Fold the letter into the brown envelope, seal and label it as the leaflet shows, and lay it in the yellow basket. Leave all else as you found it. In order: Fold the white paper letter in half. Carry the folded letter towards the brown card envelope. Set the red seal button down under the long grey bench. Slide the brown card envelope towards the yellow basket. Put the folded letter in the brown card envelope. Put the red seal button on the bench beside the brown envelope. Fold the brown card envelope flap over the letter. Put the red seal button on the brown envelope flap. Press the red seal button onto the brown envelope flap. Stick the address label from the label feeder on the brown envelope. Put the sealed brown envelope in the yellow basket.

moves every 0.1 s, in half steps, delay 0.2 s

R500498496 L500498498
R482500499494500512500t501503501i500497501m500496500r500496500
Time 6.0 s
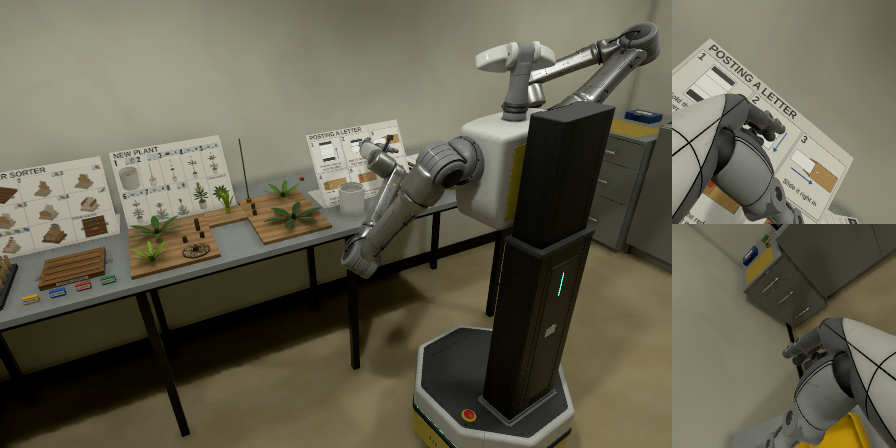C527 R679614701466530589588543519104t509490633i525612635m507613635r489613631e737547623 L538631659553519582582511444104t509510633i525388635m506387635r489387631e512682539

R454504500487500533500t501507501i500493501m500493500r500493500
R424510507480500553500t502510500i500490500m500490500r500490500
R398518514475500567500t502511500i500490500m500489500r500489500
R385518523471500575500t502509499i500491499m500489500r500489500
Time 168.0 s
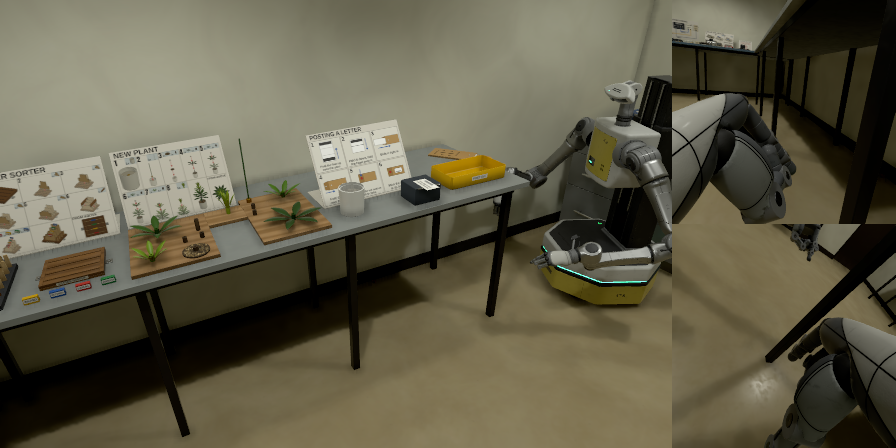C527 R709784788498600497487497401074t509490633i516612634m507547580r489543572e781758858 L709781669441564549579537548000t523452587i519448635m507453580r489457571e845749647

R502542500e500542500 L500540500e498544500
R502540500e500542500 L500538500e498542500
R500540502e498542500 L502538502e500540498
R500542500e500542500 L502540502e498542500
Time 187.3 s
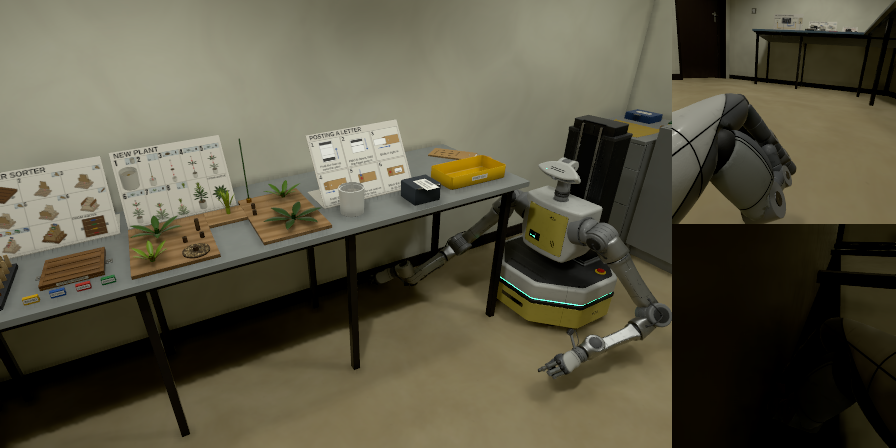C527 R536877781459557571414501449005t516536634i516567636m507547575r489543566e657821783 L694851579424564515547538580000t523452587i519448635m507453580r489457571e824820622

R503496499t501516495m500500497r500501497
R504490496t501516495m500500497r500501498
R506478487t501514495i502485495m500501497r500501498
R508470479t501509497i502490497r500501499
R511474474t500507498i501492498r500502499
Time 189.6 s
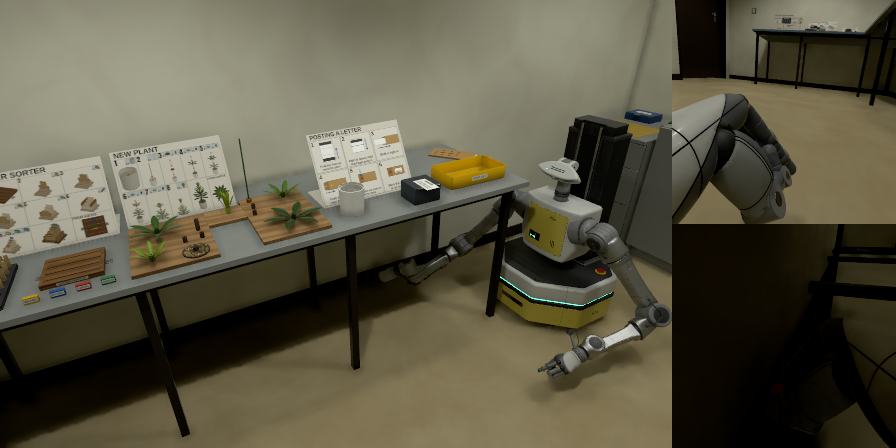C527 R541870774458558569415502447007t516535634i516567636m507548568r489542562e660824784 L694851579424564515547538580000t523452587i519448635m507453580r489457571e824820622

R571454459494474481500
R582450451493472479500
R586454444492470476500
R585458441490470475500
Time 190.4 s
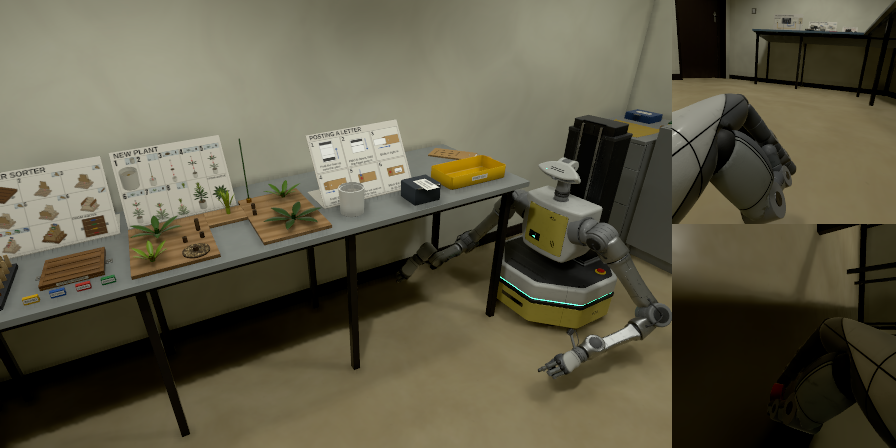C527 R572855752454577545444514418007t516535634i517567636m507548568r489542562e673830802 L694851579424564515547538580000t523452587i519448635m507453580r489457571e824821622

R577492424490470475500
R575496421490470475500
R574498418490470475500
R573500420492470476500
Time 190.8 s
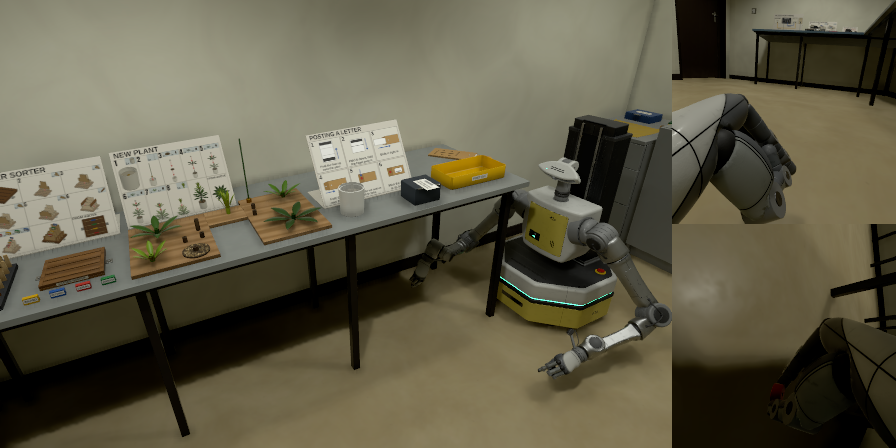C527 R589853736459586530467516407007t516535634i517567636m507548568r489542562e674830803 L694851579424564515547538580000t523452587i519448635m507453580r489457571e824821622

R573500420492470476500
R573500420490470475500
R572500417490472475500
R572502417490472475500
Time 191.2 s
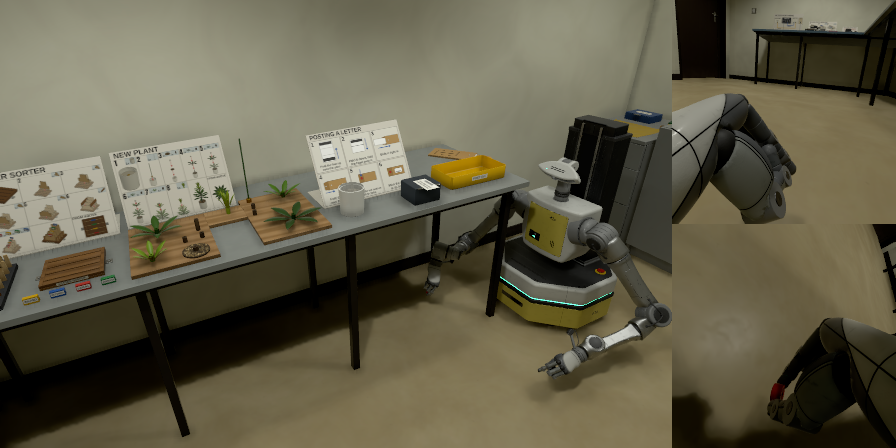C527 R605853718469594516491514401007t516535634i517567636m507548568r489542562e672830798 L694851579424564515547537580000t523452587i519448635m507453580r489457571e824820622

R571500419491470478500
R574502418489470477500
R571500419490470475500e494504444
R570502421492472476500
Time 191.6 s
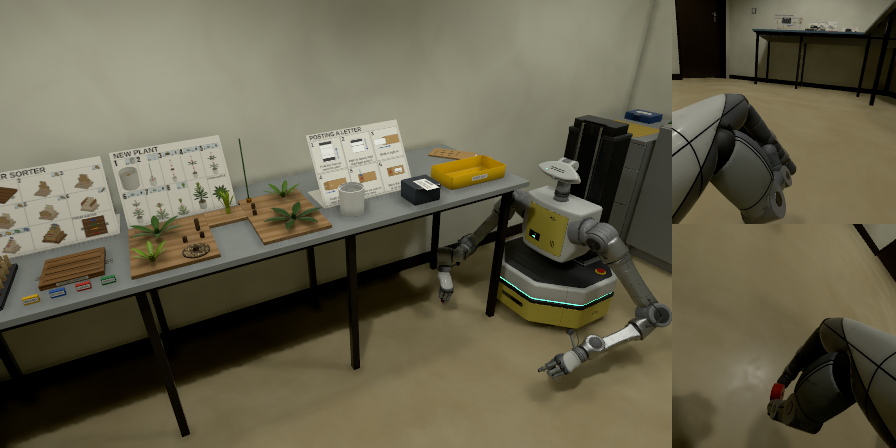C527 R622854700483598505514508401007t516535634i517567636m507548568r489542562e670830790 L694851579424564515547537580000t523452587i519448635m507453580r489457571e824820622

R557500434492476480500
R541500453494484486500
R521498475496492494500
R506500492
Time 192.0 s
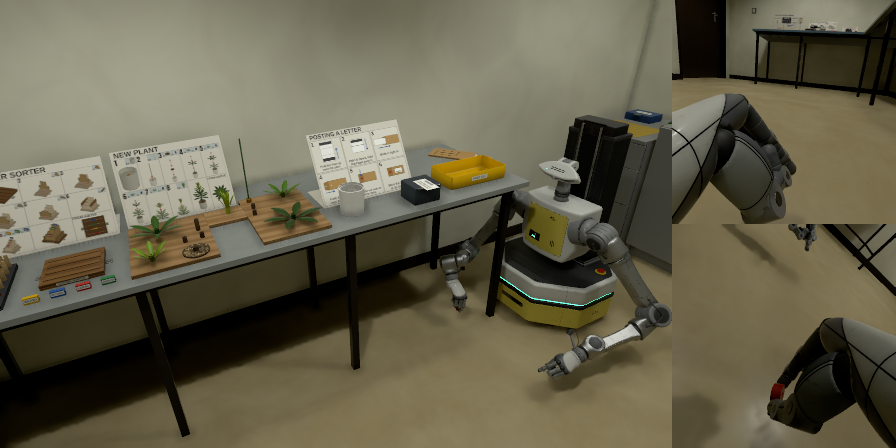C527 R636855685497600498533499406007t516535634i517567636m507548568r489542562e669831780 L694851579424564515547537580000t523452587i519448635m507453580r489457571e824820622

hold
R500498500499500497500
R500498500
hold
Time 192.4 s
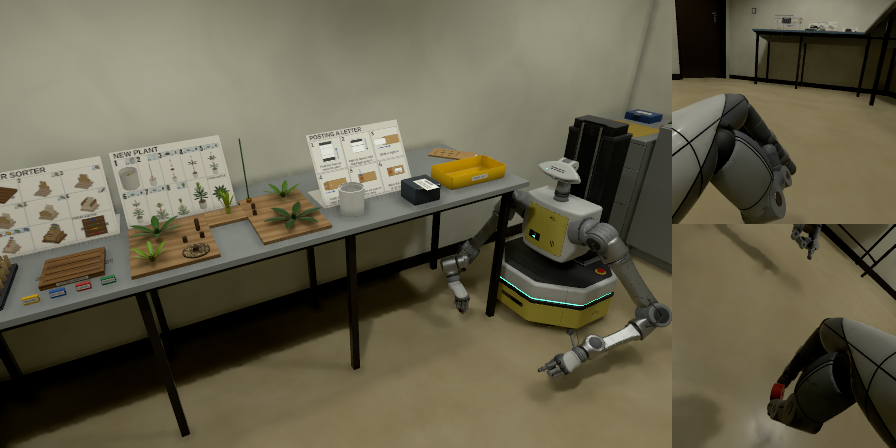C527 R637855683499600497535498406007t516535634i517567636m507548568r489542562e668831777 L694851579424564515547537580000t523452587i519448635m507453580r489457571e824820622

hold
B494499494
B483497483
R502496501499500502500 B470496470
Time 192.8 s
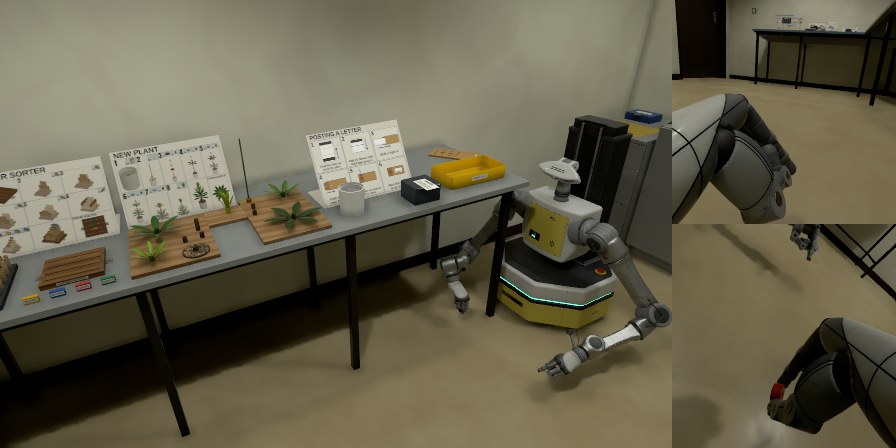C527 R637855683500600497535497406007t516535634i517567636m507548568r489542562e668831777 L694851579425564515547537580000t523452587i519448635m507453580r489457571e824820622

B459495460
R500498500 B450494451
B443493443
B438493438
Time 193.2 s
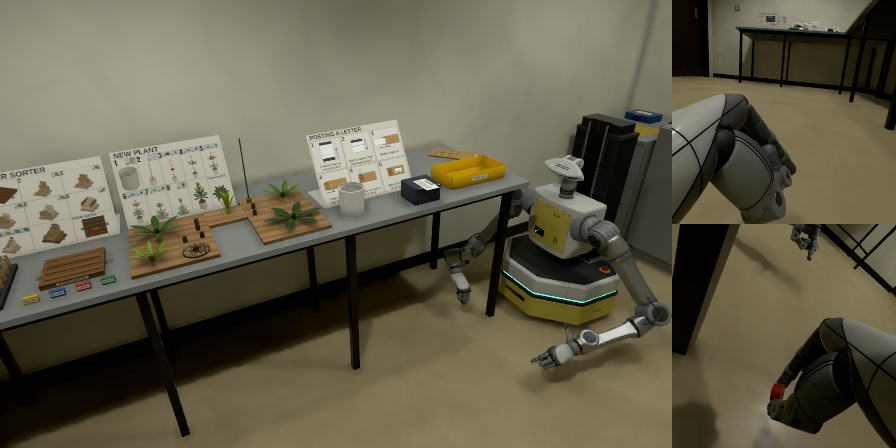C527 R645855703499600497526497403007t516535634i517567636m507548568r489542562e682831791 L692851594426564522555537575000t523452587i519448635m507453580r489457571e825820624

B435493435
B435493436
B438493438
B444494444
